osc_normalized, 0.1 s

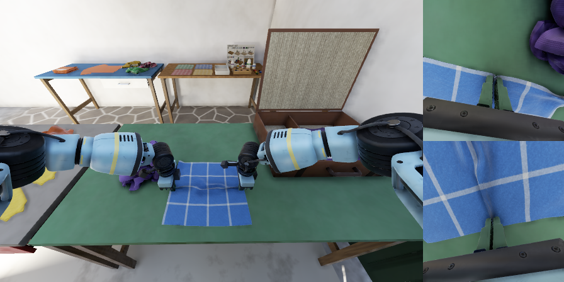R 501 -132 813, 0 1 -100, 100 0 0, 2. L 500 170 813, 0 -1 -100, 100 2 0, 6. Base. Head 0 41. Camera 167 0 1379, 75 0 -66, 0 -100 0

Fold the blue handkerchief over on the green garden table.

[0.003, -0.006, 0.006, 0.000, 0.000, 0.000, 0.96, 0.000, -0.005, 0.006, 0.000, 0.000, 0.000, 0.87, 0.000, 0.000, 0.000, 0.000, 0.000]
